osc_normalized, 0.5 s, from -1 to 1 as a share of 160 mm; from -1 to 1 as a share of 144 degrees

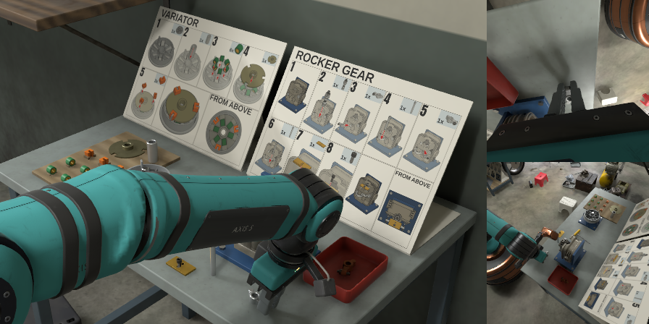R 661 71 25, 0 27 -96, -100 -1 0, 11. Camera -2 -428 756, 67 56 -49, 64 -77 0

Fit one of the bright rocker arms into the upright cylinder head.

[0.228, 0.283, 0.372, -0.048, 0.002, -0.019, 0.99]
